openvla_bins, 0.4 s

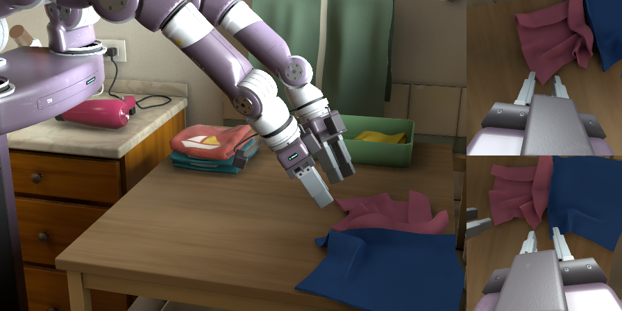R 156 68 1217, 55 77 32, 6 35 -93, 35. L 217 36 1376, 41 91 -2, -64 27 -72, 36. Base. Camera 1383, -1 -94 -34

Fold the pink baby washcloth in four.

155 132 142 127 125 122 95 135 140 125 127 131 129 98 128 128 128
